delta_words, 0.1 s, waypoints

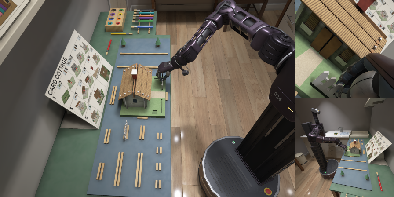R 40 810 737, -12 99 3, -99 -12 6, 0, tips 12 36 104, 20 45 105, 5 45 105, -8 36 47, -18 35 43. Base. Camera 877, -4 80 60, 100 5 0

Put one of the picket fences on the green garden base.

R down 8t505537476i495480489m498480487r500499500l501499501 B500500500
